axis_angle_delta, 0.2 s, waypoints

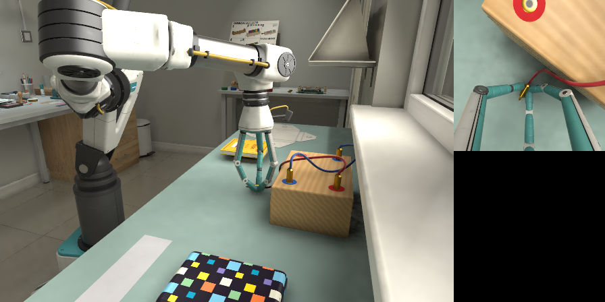R 587 -280 16, 5 -2 -100, -14 -99 1, 6, tips 0 -18 199, 4 2 200, -5 3 200. Base. Camera 581 -968 340, -10 94 -32, 99 10 0

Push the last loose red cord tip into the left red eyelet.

position: 0.0 0.0 1.8; rotation: -0.31 -0.95 0.05 0.1; gripper: 0.0; thumb: 0.0 0.7 -0.2; index: -0.9 -0.5 -0.4; middle: 0.9 -0.5 -0.3
base: 0.0 0.0 0.0
